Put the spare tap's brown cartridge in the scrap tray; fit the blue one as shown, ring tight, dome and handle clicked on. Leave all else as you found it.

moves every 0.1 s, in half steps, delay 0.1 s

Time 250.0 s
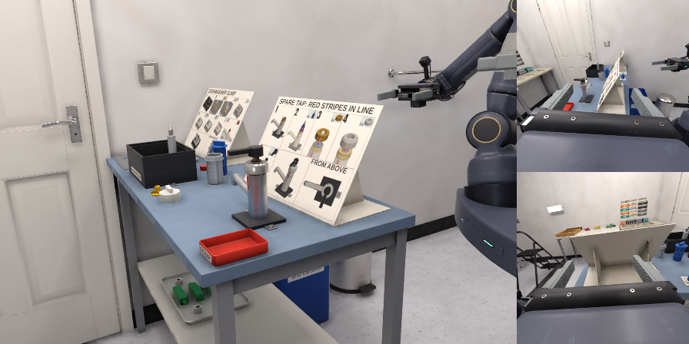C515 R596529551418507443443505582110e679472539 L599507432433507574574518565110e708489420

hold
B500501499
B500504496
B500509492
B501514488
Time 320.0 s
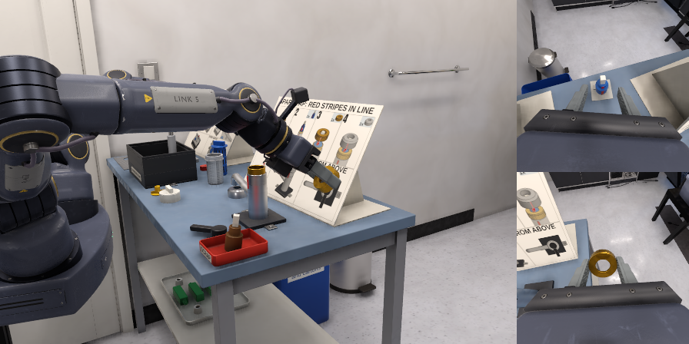C515 R530556439570564531541500409049e431509368 L501569606573568507509500400055e381516597

hold
L506508501
L517520503
L527532503
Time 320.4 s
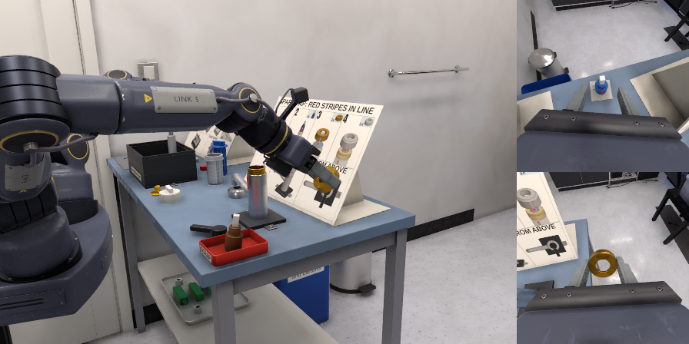C515 R530556439570564531541500409049e431509368 L502569606573568507509500400055e382516597

L533538501
L529534502500498500500
L525526501
L519518502
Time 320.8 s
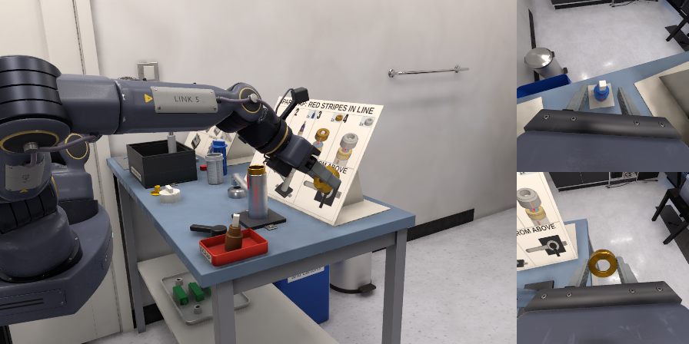C515 R530556439570565531541500409049e431509368 L509577606573569507510500400055e389522598

L513512502
L506504501
L502500498
hold
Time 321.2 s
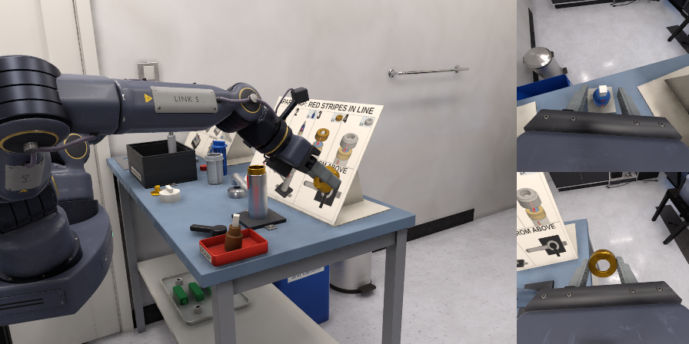C515 R530556439570564531541500409049e431509368 L512580607573568507510500401055e393525598

hold
hold
L498500500500500500460
L498498500500500500460
L498498498500500500460
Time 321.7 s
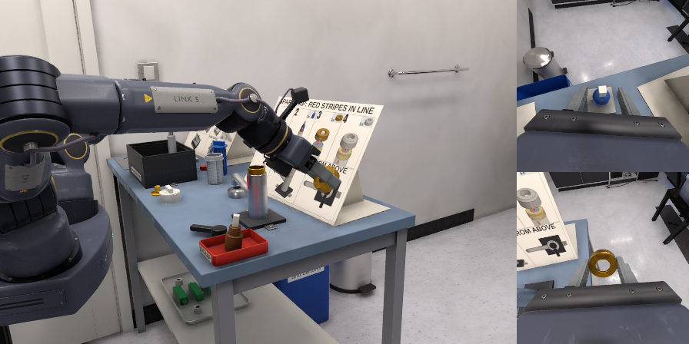C515 R530556439570564531541500409049e431509368 L512580607573568507510500401055e393525598

hold
L498498500500500498460
L498498500500500498462
L498500498500500500500
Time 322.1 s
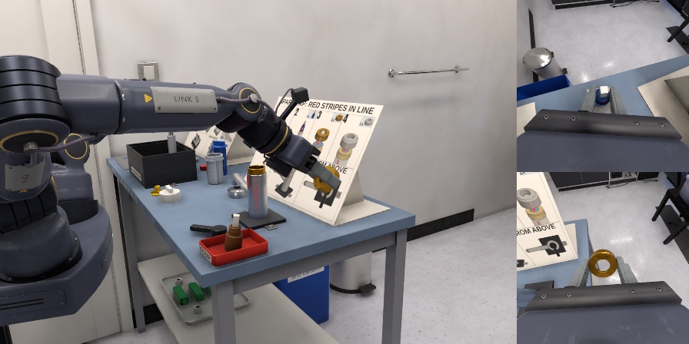C515 R530556439570564531541500409049e431509368 L512580607573568507510500401023e392525598

hold
L498488498
L498470498
L489444498
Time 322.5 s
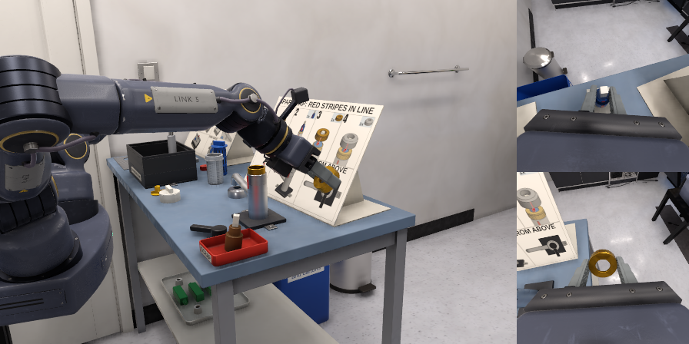C515 R530556439570564531541500409049e431509368 L512579607573568507510500401023e392525598

L475424497
L456412495
L439412492
L429416492
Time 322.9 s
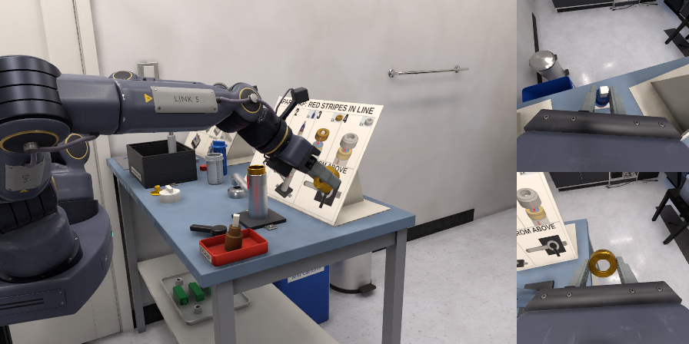C515 R530556439570564531541500409049e431509368 L504561606573568508510500401023e383514596

L427416493
L427416484
L431418471
L441430451500498500500
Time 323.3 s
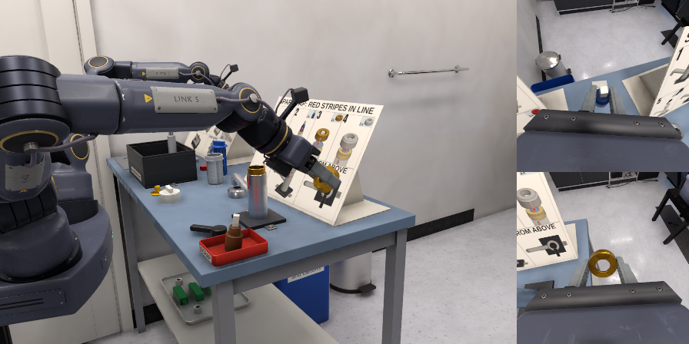C515 R530556439570564531541500409049e431509368 L489543602573568508510500401023e367502591

L457444429500496500500
L478464411500496500500
L495482397500496500500
L507496392498496500500
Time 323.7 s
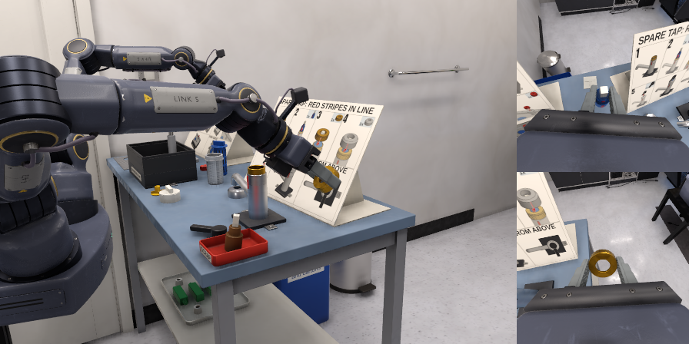C515 R530556439570564531541500409049e431509368 L483535584573568510514500401023e362489579

L512502391498496500500
L514504391500496500500
L514504391500496500500
L514504391500494500500
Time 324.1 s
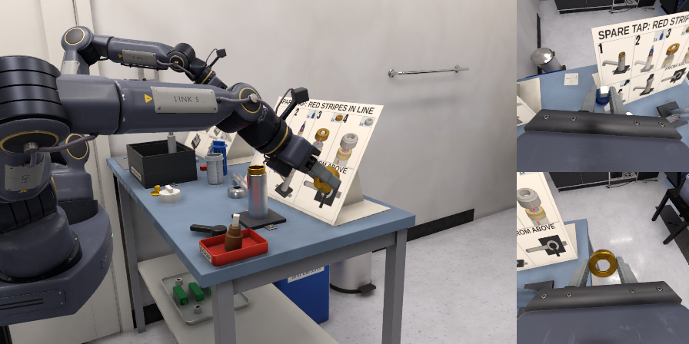C515 R530556439570564531541500409049e431509368 L486536563572568512516500401023e367484572

L515506393500494500500
L514506391500496500500
L513504393500496500500
L514504391500496498500e583516485
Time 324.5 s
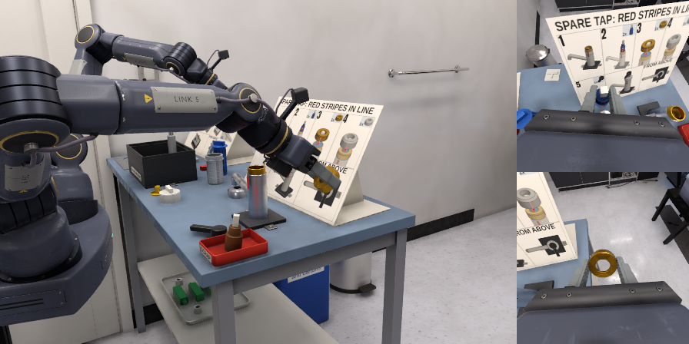C515 R530556439570564531541500409049e431509368 L490537536571568515521501402023e382484568

L514504391498496498500
L514504391498496500500
L515504393500496500500
L514506391500494500500
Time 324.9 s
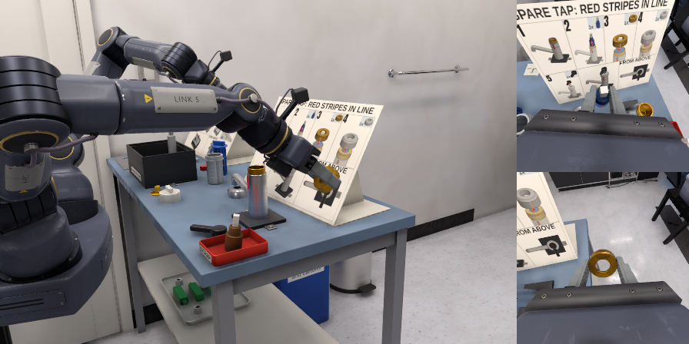C515 R530556439570564531541500409049e431509368 L494539513571568518524500403023e401487560

L514506391500494500500
L512504400500496498500
L509504416500498498500
L507512443500498500500
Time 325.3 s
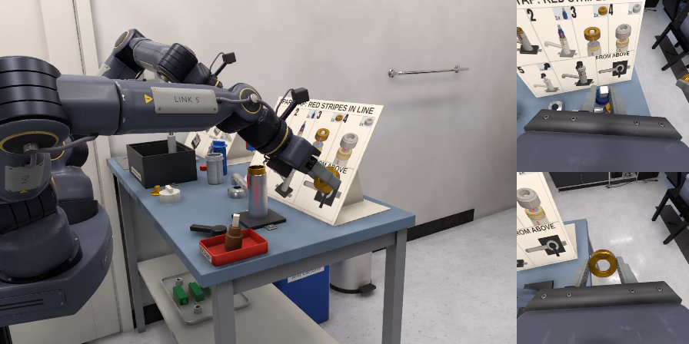C515 R530556438570564531541500409049e431509368 L496540493570568520527500404023e412490549

L503524467e532518475
L500528490
L498524500
L496516501
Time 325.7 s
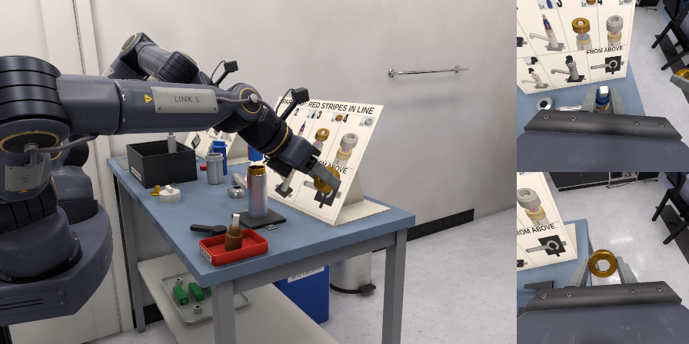C515 R530556439570564531541500409049e431509368 L497546486570568521528500404023e419493542

hold
hold
L498498502
hold
hold
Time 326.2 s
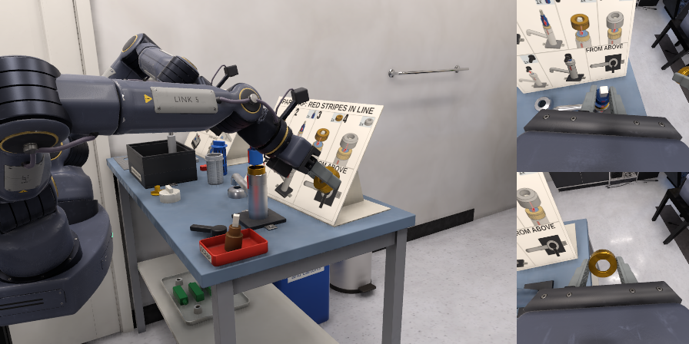C515 R530556438570564531541500409049e431509368 L497547486570568521528500404023e419493542

hold
L496498501
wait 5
L496500503
L497500505
hold
hold
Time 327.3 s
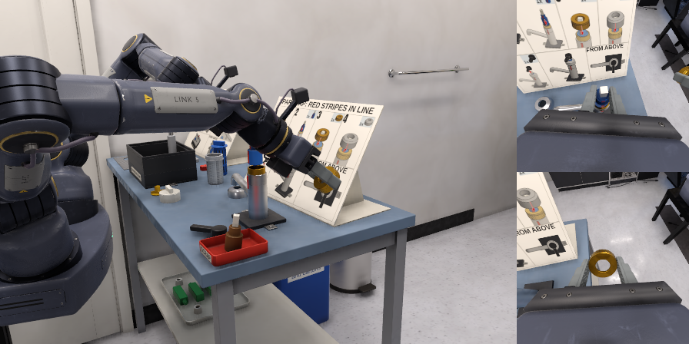C515 R530556438570564531541500409049e431509368 L497547487570568521528500404023e419493543

hold
L498500500
L498504502498498498500
L501508504
L498510502
L498510500
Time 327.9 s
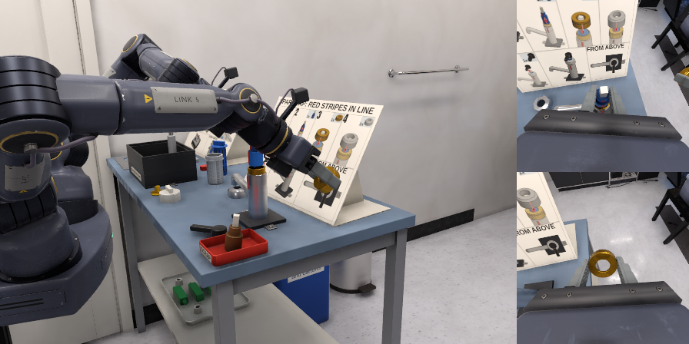C515 R530556438570564531541500409049e431509368 L498548487570568521529499404023e420493543

L498510500
L496510503
L496510503
L498510502
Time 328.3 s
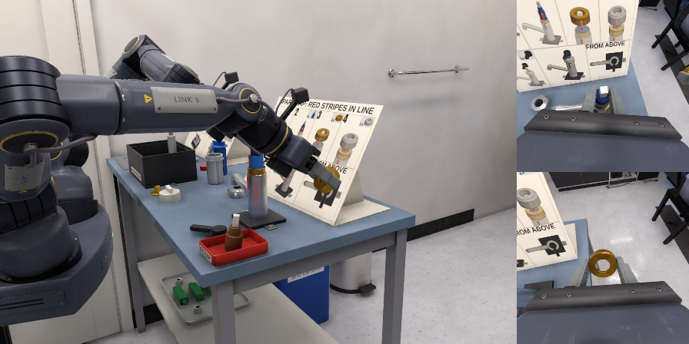C515 R530556438570564531541500409049e431509368 L498551487570568520529499404023e420494543

L498510502
L496510503
L496510503
L498510502
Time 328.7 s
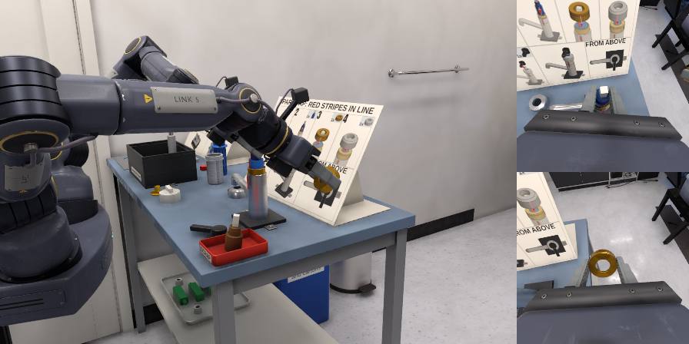C515 R530556438570564531541500409049e431509368 L498553487570568520529499404023e421495542

L498510502
L496508503
L496510503
L498510502
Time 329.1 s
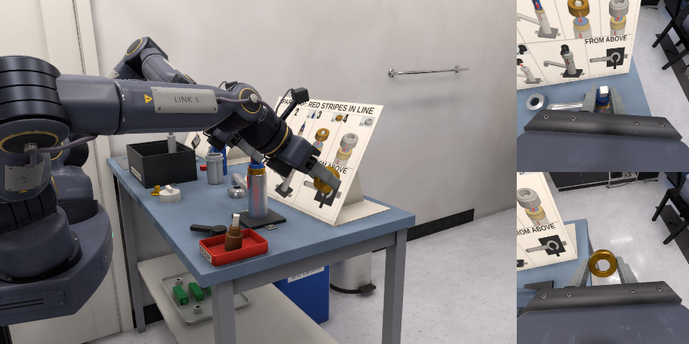C515 R530556438570564531541500409049e431509368 L498556487570568520529499404023e422495542

L498508502500500500500
L496506503
hold
hold
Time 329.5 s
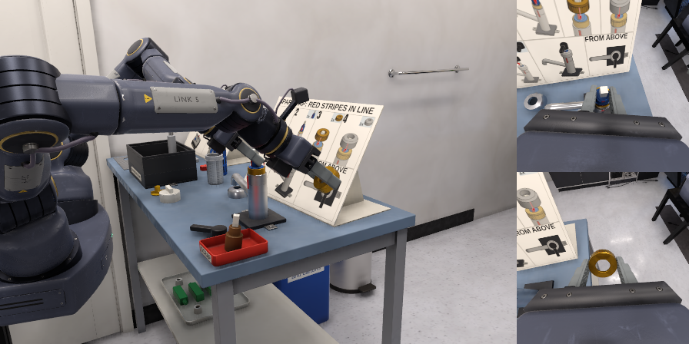C515 R530556438570564531541500409049e431509368 L498558487570568520529498404023e422496542

L496500503500500500522
hold
hold
hold
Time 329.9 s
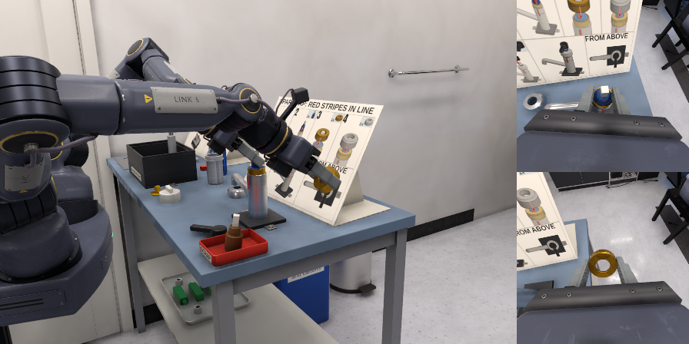C515 R530556439570564531541500409049e431509368 L498558487570568520529498404039e422496543

hold
L498498500
R495496503 L496496499
R489494515497500507500 L483484497
R479490529495500513500 L468468492
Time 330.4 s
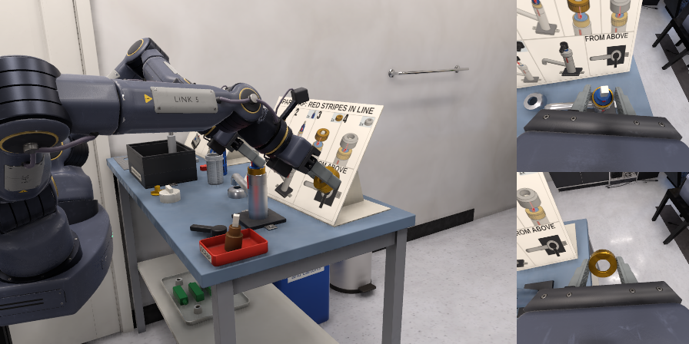C515 R530556439570564531541500409049e431509368 L498558487570568520529498404045e422496542

R465486548490502520500 L453454491
R455484560487502527500 L444446495
R449480568486502531500 L449452512500502500500
R445480570484500534500e545490562 L465466538502504498500
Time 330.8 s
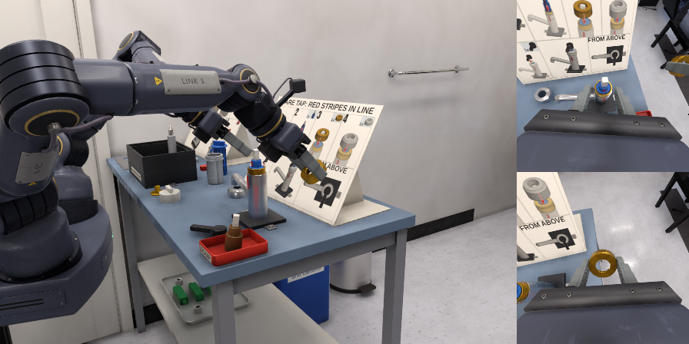C515 R524554448560576526540500408049e435505376 L489549485571568520529498404045e416490543

R443478573485500536500 L478476570502506498500e443484561
R443478573485502536500 L483482595502506498500
R443478573484502534500 L485486607502508498500
R445478572484502534500 L486486609502508498500
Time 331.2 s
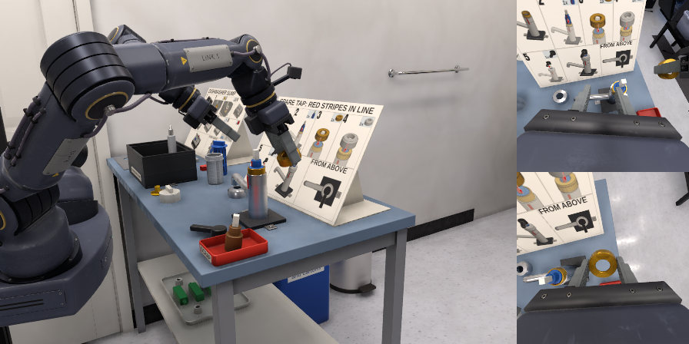C515 R512550463537591516539500408049e445502390 L483543499572567518525499403045e403486555

R445478570485502536500 L486484611502508498500
R445478569486500533500 L484484611502508498500
R451482559488500529500 L485486605502510498500e396482511
R463494546490502522500 L486488593502508498500
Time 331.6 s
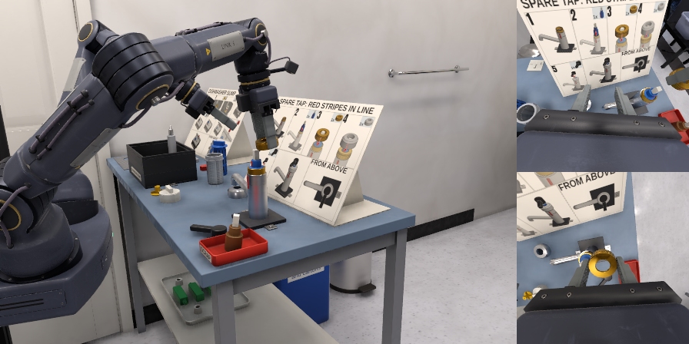C515 R501545479513599506538500408049e453502410 L481540523575565514519500402045e379481564

R475518530493502514500 L490490571500506498500
R484538513496500509500e519524514 L493492546
R493550504 L496494521
R498552500 L499498504502500500500
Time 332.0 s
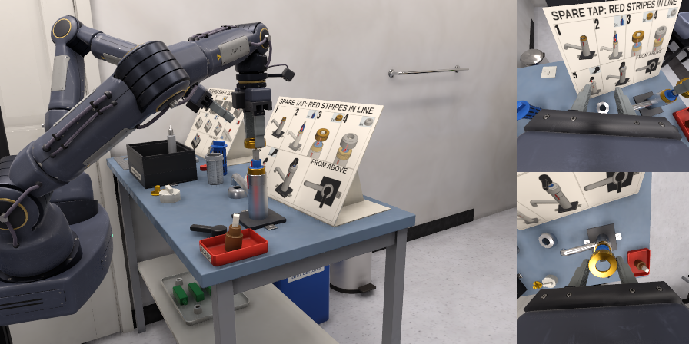C515 R495548486500600500538499407049e457505419 L479538539576564510513499401045e365478561

R500538498
R500520498
R498508498
R498502500
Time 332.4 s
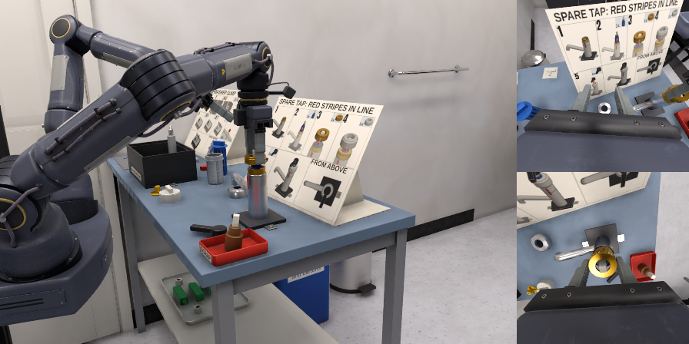C515 R495557486500600500538500407049e459508417 L479538539576564510513500401045e364477561

hold
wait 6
R497500496
L497498496
hold
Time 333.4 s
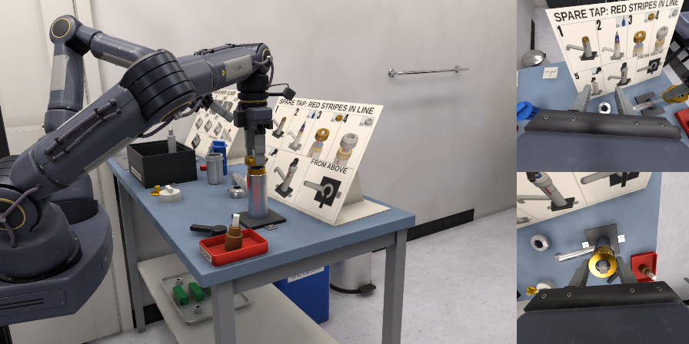C515 R495558486500600500538500407049e459508417 L479538539576564510514500401045e364477561

L498500498
R500498498
hold
R500500498
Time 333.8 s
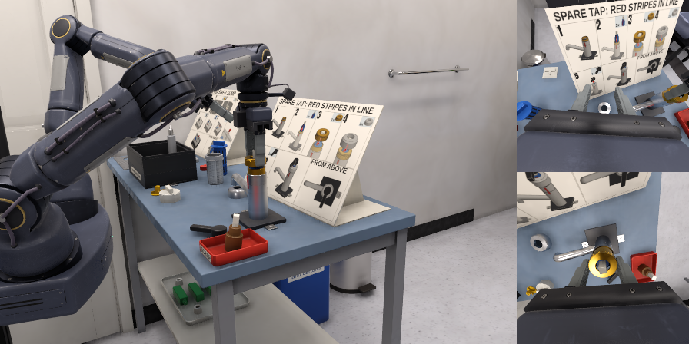C515 R495558486500600500538500407049e459508417 L479539539576564510514500401045e365478561

R500504500
R500510500
R498512500
R498512498
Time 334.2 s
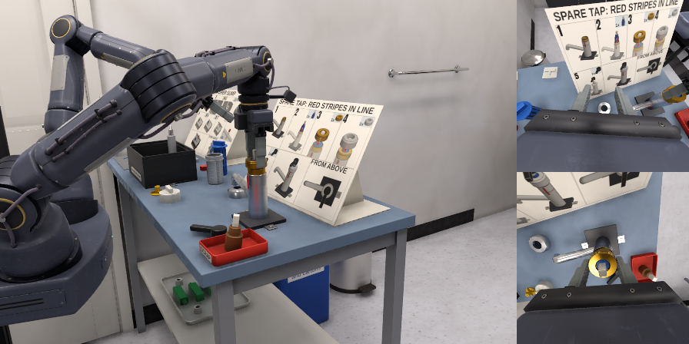C515 R496559486500600500538500407049e459509417 L479538539576564510514500401045e365478561

R498510498
R498506498500530500500
R498502498500574500500
R498500500500602500500e493488504
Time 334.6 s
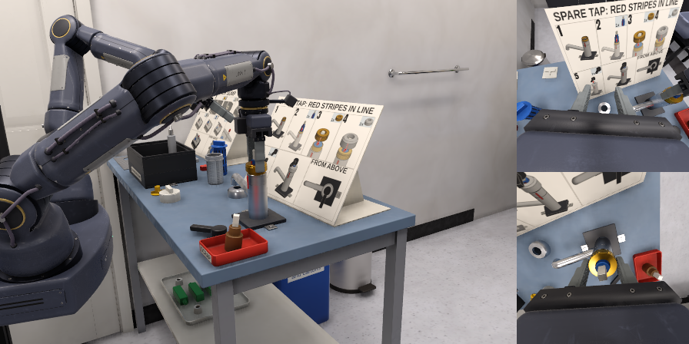C515 R495561486500600500522500403049e459509417 L479538539576564510514500401045e365478561

R498500498500610500500
R498500498500610500500
R498500498500612500500
R498500498500612500500e489484508
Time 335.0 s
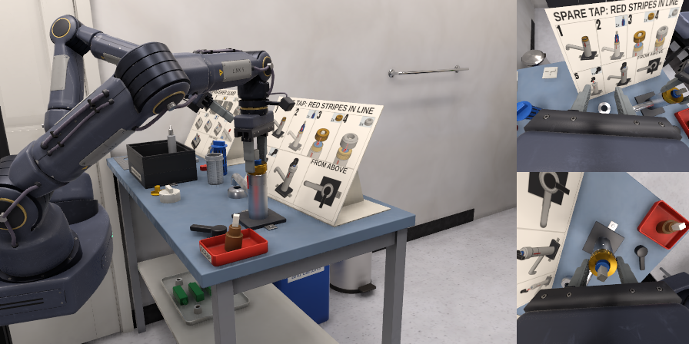C515 R495561486500600500436500423049e456504418 L479539539576564510514500401045e365477561

R498500498498610500500
R498500498498610500500
R498500498498610500500
R498500498498610500500e490488510
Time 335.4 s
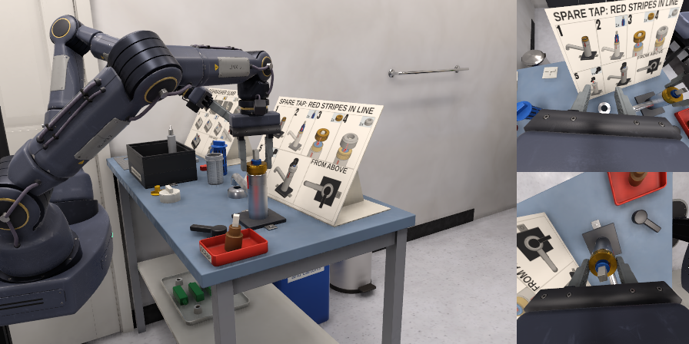C515 R496561486500600500401500486049e454501420 L479538539576564510514500401045e365478561

R498500498500610500500
R498500498500610500500
R498500498500612500500
R498500498500610500500e490488512
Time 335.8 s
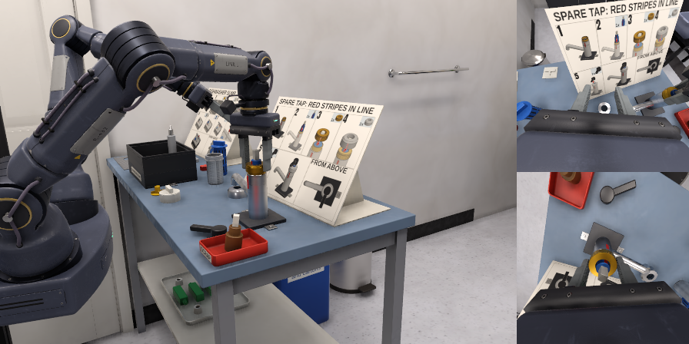C515 R496562486500600500423500564049e451497422 L479538539576564510514500401045e365478561

R498500498500610500500
R498500498500612500500
R498500498500610500500
R498500498500608500500
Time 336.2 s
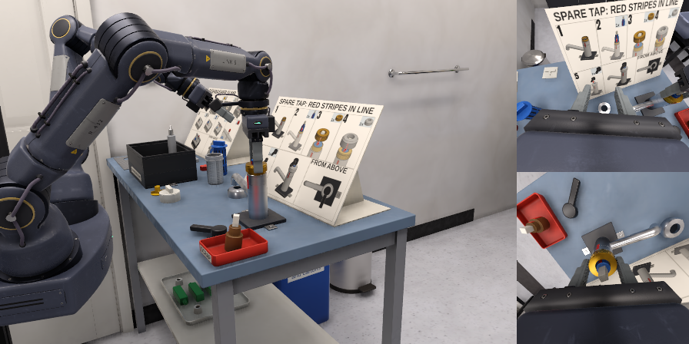C515 R496562486500600500505500600049e447493425 L479538539576564510514500401045e365478561

R498500498500612500500e491490514
R498500498500610500500
R498500498500612500500
R498500498500610500500
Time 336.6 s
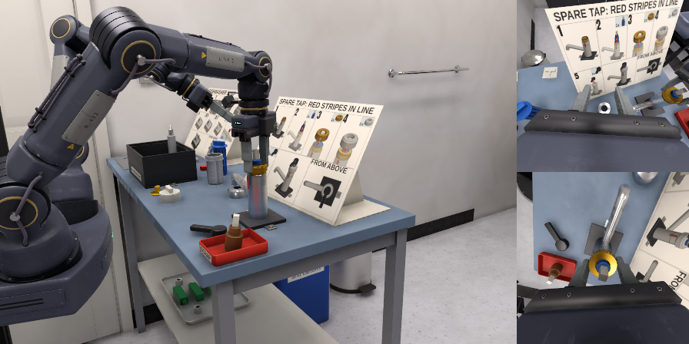C515 R496562486500600500578500563049e444490428 L479538539576564510514500401045e365478561

R498500498500610500500
R498500500500582500500e496496511
R498500500500538500500
hold
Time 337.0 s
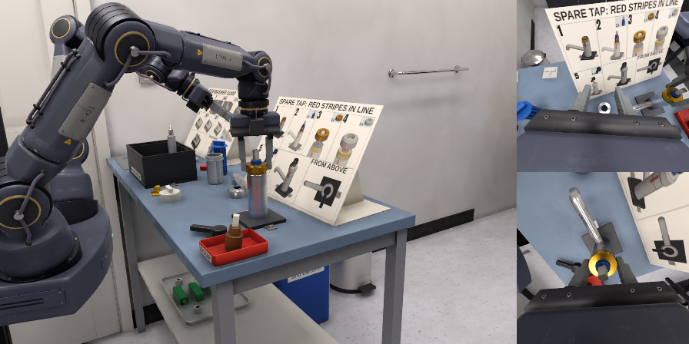C515 R496562486500600500599500510049e442488431 L479538539576564510514500401045e365477561

hold
R498500498500498500510
hold
hold
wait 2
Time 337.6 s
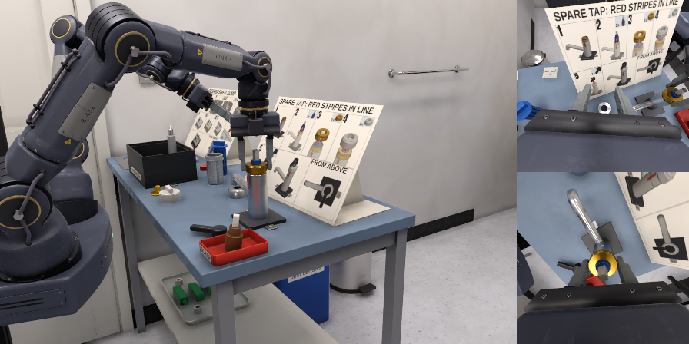C515 R495562486500600500599500511059e442488430 L479539539576564510514500401045e365478561

hold
R498498500500490500500
R498498500500450500500
R498498498500410500500
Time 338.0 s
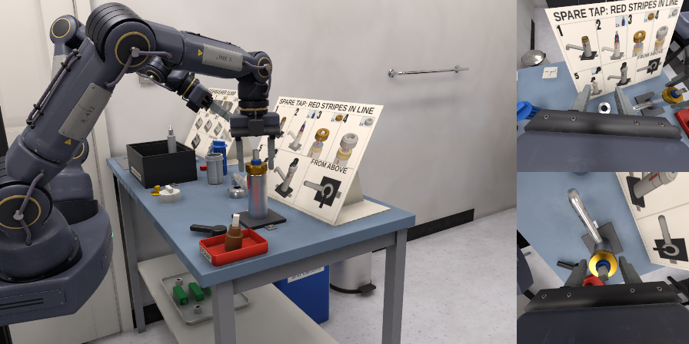C515 R495562486500600500598500519059e442489430 L479538539576564510514500401045e365477561

R500498498500394500500
R500498498500390500500
R500498498500390500500e519518484
R498500498500392502500
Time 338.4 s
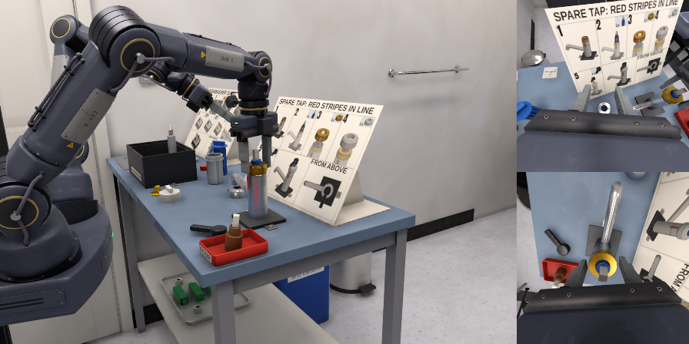C515 R496562486500600500564500577059e444490428 L479538539576564510514500401045e365477561

R498500498500390502500
R498498498500392500500
R498498498502390500500
R498498500502390500500e518518486
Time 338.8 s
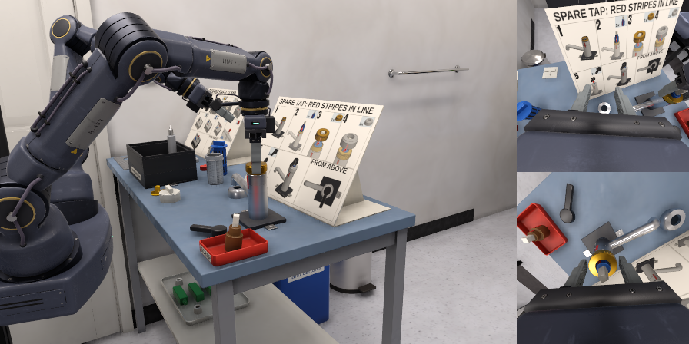C515 R495562486500600500477500597059e448494424 L479538539576564510514500401045e365478561

R498500498500388500500
R498500498500390500500
R498498500500390500500
R500498498500390500500e518522490
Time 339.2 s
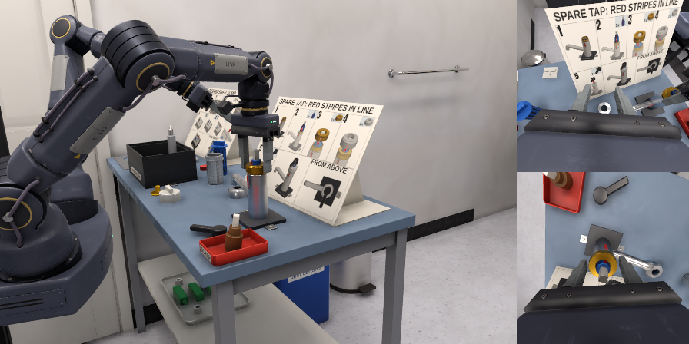C515 R495562486500600500412500548059e451498421 L479538539576564510514500401045e365478561

R498500498500392500500
R498500498500392500500
R498498500500390500500
R500498500502390500500e516524491
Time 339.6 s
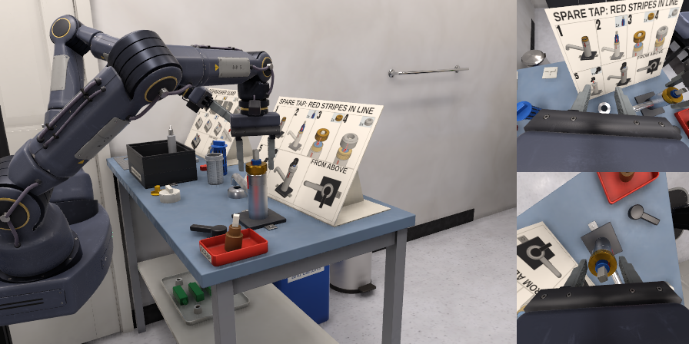C515 R495562486500600500402500478059e454501420 L479538539576564510513500401045e365478561

R498498498502392500500
R498498498500390500500
R498498500500388500500
R498498500500390500500e515524493
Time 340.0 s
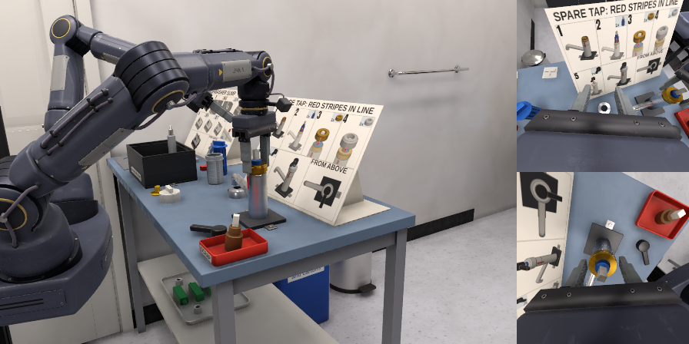C515 R495562486500600500450500414059e457505418 L479538539576564510513500401045e365478561

R498500498502390500500
R498500498502402500500
R498498498500438500500
hold
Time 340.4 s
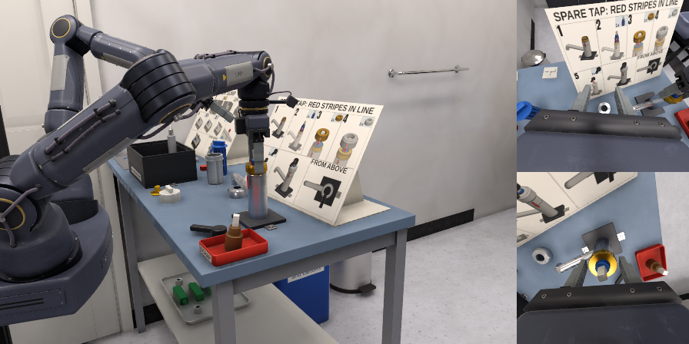C515 R495562486500600500527500404059e459509417 L479538539576564510514500401045e365477561

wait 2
R498500498500500500460
R498500498500500500460
R500498500500500500460
R500498500
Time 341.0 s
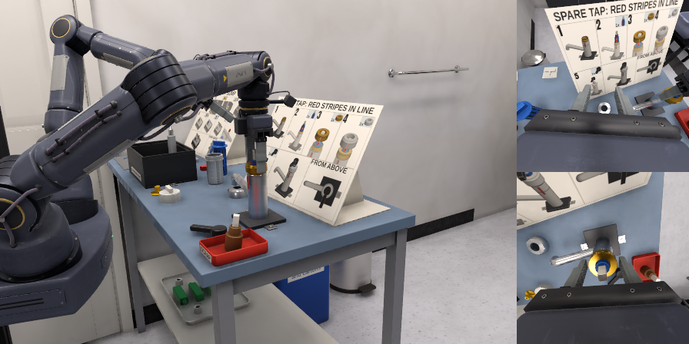C515 R495562486500600500536500407059e460510417 L479538539576564510514500401045e365477561

R498498498500500498460
R498498498500500498490
R498500498500510500490
R498500498500548500490e498498502
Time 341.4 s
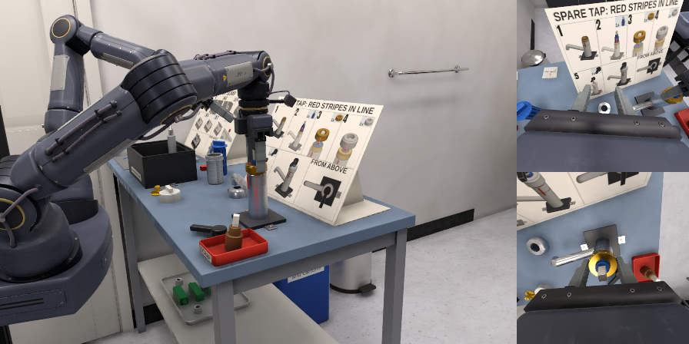C515 R496562486500600500536500407049e459509417 L479538539576564510514500401045e365477561

R498500498500584500500
R498500498500598500500
R498500498500602500500
R498500498500604500500e491486506
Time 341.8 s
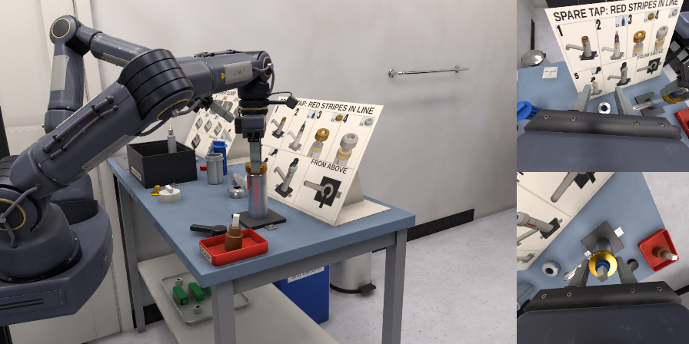C515 R496562486500600500475500403049e457506418 L479538539576564510514500401045e365478561

R498500498500602500500
R498500498500600500500
R498500498500602500500
R498500498498602500500e492488510
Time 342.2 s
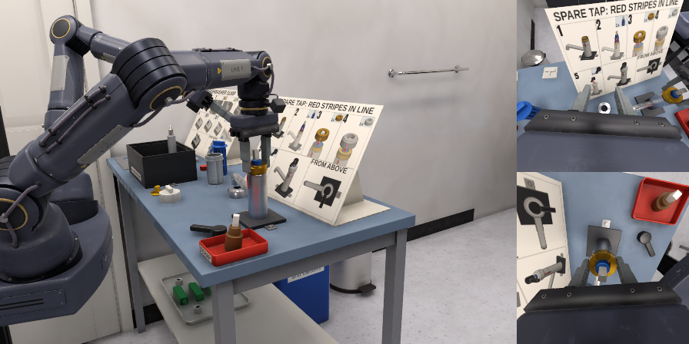C515 R496562486500600500419500441049e455503419 L479538539576564510514500401045e365478561

R498500498498602500500
R498500500500604500500
R498500500500602500500
R498500498500604500500e490488510
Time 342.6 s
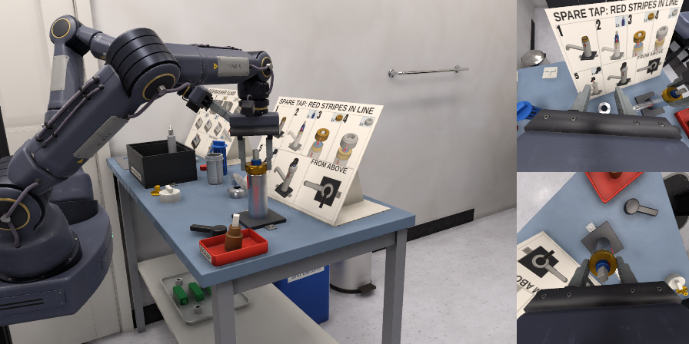C515 R496562486500600500401500513049e452499421 L479538539576564510514500401045e365478561

R498500498500600500500
R498500498500602500500
R498500498500602500500
R498500498500602500500
